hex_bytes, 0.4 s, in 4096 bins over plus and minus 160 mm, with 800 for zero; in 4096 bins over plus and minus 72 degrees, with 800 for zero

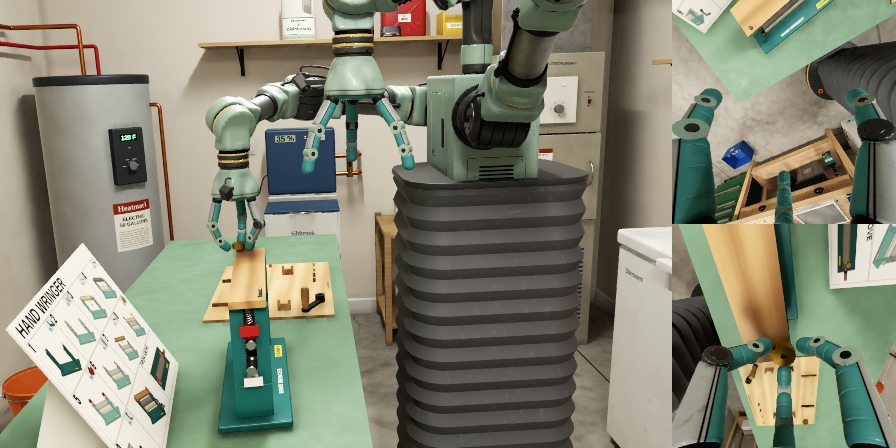R -203 303 1192, 0 100 0, -85 0 52, 33, tips 0 -25 147, 21 12 147, -21 13 147. L 26 113 922, 0 100 0, -5 0 100, 142, tips 0 82 147, 71 -41 147, -71 -41 147. Base. Camera 539, -1 22 97, 100 3 0

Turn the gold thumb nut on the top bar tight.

8048037F880A7FC3E2ED480083D8007A27CB8018487CE802800800800800800800000800800800800800800800800800800800800
